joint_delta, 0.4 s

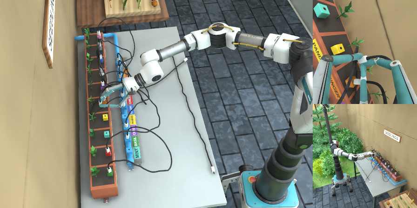R joints 77 38 -85 60 -111 15 -112, 908 -168 974, 87 30 -40, 48 -69 53, 12, tips 0 -12 198, -10 7 193, -14 3 198. Torso joints 361. Base. Camera 653 889 2294, -1 -62 -78, -100 1 0

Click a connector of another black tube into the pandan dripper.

R486499557575335571640535t500535484i481476484m543480477 B500500500
